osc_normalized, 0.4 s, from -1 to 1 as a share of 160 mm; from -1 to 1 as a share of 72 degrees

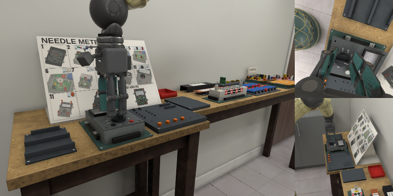R 636 -88 70, 0 -1 -100, 95 -30 1, 42. Camera 268 216 219, 61 -75 -26, -77 -64 2

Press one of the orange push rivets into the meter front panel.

[-0.045, -0.074, 0.036, 0.000, 0.000, -0.046, 0.66]
